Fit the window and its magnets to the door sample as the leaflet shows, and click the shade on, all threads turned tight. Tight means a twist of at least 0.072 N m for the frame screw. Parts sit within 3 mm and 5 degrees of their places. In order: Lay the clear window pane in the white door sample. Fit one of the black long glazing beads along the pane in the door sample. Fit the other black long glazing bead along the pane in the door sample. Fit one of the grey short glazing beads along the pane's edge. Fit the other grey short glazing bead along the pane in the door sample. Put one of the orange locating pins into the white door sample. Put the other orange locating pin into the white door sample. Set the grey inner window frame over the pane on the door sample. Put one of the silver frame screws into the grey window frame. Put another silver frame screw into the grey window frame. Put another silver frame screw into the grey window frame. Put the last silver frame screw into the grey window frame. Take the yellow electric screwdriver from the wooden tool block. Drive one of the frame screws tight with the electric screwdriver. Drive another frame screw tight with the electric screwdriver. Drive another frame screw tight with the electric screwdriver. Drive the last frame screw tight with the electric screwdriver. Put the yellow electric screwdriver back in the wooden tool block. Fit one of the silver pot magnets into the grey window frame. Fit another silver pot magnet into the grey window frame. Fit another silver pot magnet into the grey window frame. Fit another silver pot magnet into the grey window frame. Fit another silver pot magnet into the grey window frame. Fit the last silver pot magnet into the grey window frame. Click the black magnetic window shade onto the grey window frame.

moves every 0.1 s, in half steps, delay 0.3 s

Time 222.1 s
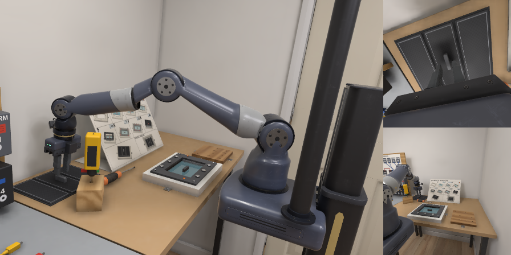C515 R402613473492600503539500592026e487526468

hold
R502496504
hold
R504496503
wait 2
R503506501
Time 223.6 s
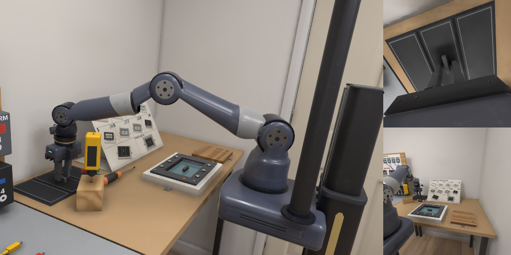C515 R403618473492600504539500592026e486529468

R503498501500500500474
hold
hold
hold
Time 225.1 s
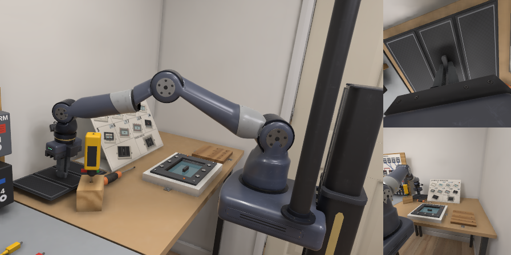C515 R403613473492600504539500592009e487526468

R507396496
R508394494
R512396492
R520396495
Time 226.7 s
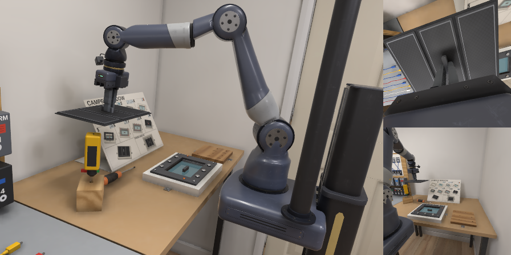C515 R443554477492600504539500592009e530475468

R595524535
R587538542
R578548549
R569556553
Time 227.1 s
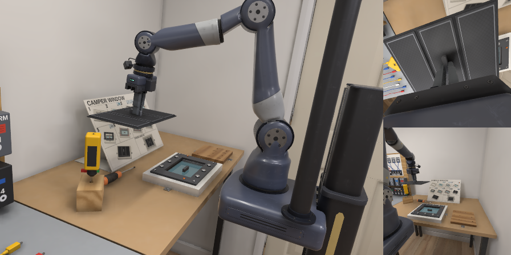C515 R465556482492600504539500592009e548468469

R564560553
R562564554
R562564554
R563566556
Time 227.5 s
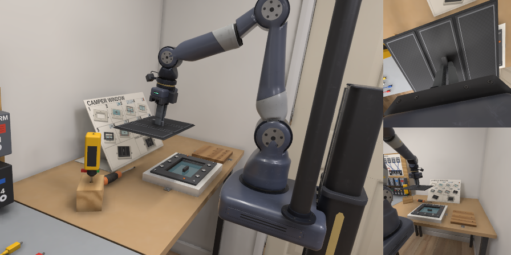C515 R482566492492600503539500592009e558466470

R560564555
R560566555
R556568550
R546570540
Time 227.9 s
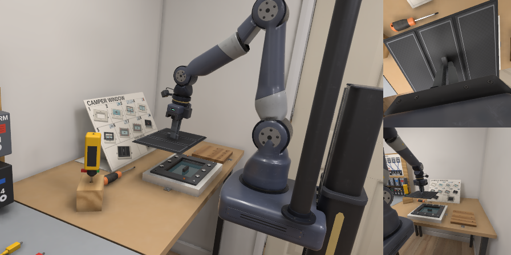C515 R496581504492600503539500592009e557466474

R535570530
R520554517
R508534507
R501516502
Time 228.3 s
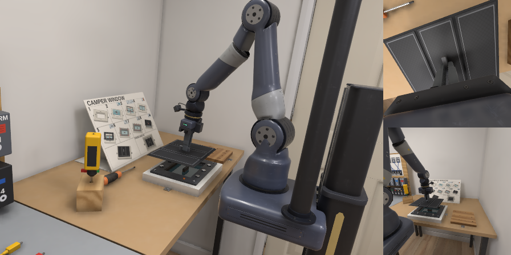C515 R508596514492600503539501592009e551468482

R500504500
hold
hold
hold
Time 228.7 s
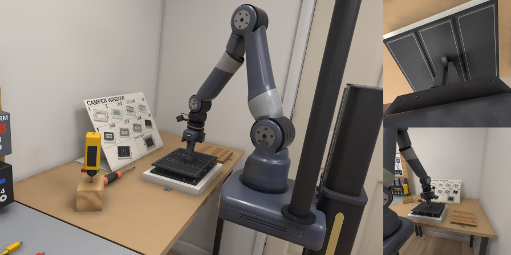C515 R510605516492600503539500592009e546472489

hold
R500500500
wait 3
R502502499
R501506497500498500500
R501508497
R502510499
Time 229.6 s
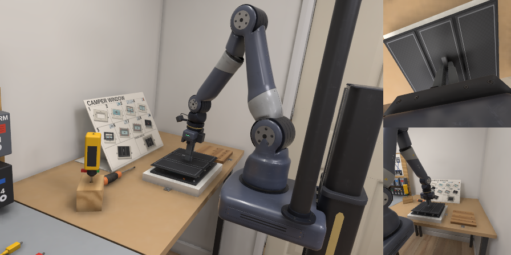C515 R510605516492600503539500592009e545472489

R503510501
R502508499
R502508499
R500506500
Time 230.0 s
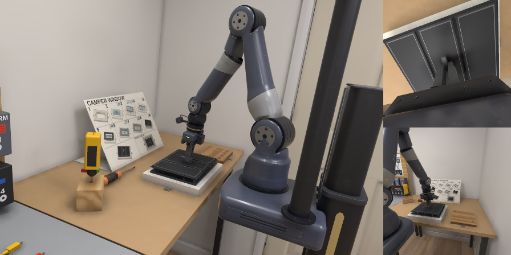C515 R510607516492600503538500593009e544473490

R500504500
hold
hold
R500500500
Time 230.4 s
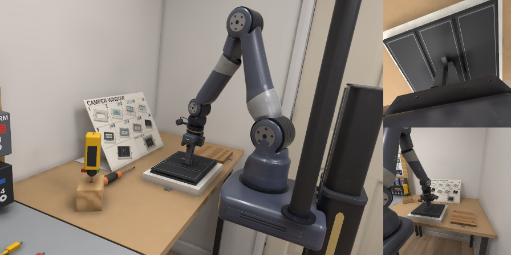C515 R510609516492600503538500593009e543473491

R500498500
hold
hold
R500498500500500500517
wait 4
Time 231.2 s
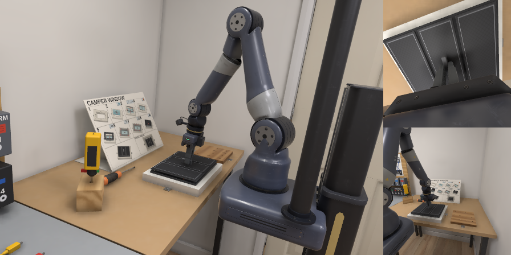C515 R510608516492600503538500593013e543473491

hold
R503494501
R503482501
R502462499500500500534
R500438500
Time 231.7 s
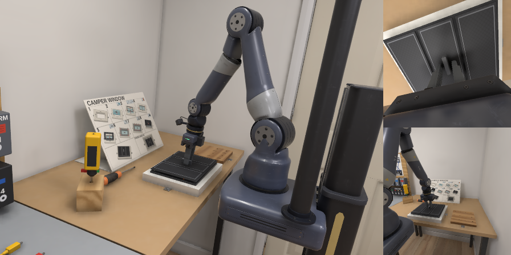C515 R510608516492600503538500593026e543473491

R507418496499500498500
R522410491497500495500
R534412488496500491500
R541422484495500489500
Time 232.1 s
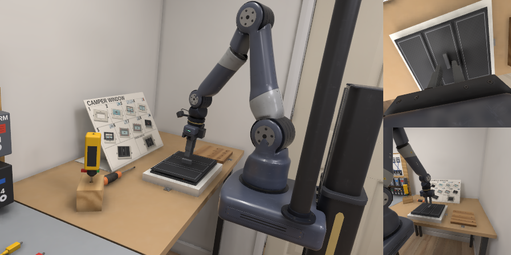C515 R511595516492600503538500593026e553468482

R538442486497500490500
R529460490498500492500
R515480495
R505492497
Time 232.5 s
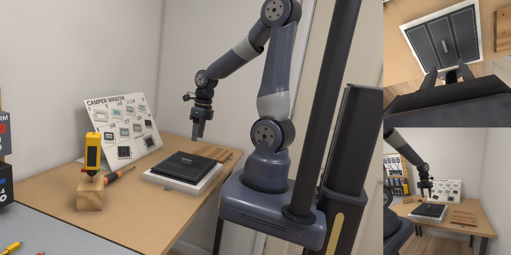C515 R518580513498600501538500593057e565465473

R502500499499500498500
hold
hold
hold
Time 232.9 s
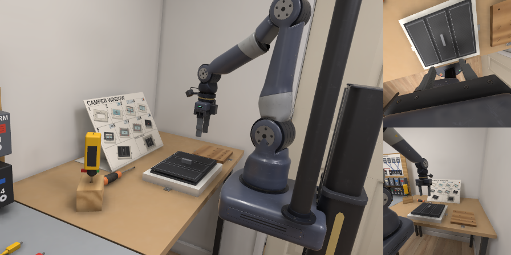C515 R521576512500600500538500593060e570464468

hold
hold
hold
hold
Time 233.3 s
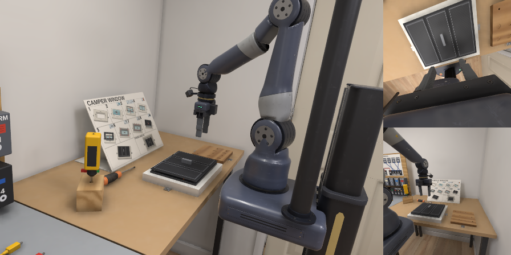C515 R521576512501600500538500593060e570464469

hold
hold
hold
hold
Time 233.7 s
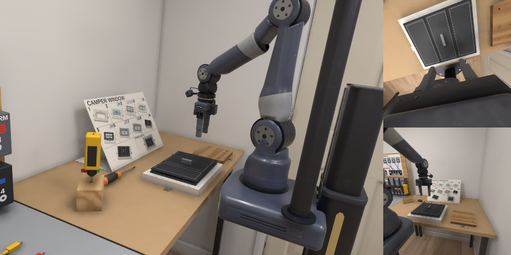C515 R521576512501600500538500593060e570464469

done
